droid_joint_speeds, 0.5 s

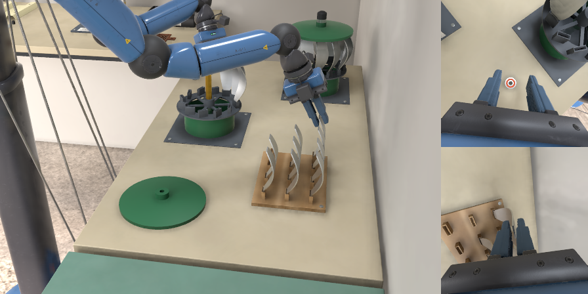R joints -14 32 66 -11 -74 117, 701 -104 133, 43 -9 -90, 88 -19 44, 13. L joints 32 5 98 31 -103 95, 461 325 102, 24 -44 -86, -87 -50 1, 46. Torso joints 803. Base. Camera 424 -1307 750, 2 87 -50, 100 -3 -1

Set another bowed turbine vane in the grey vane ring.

[0.00, 0.00, -0.01, -0.01, 0.00, 0.02, 1.00, 0.00, 0.00, 0.00, 0.00, 0.00, 0.00, 0.51, 0.000, 0.000, 0.000, 0.000]
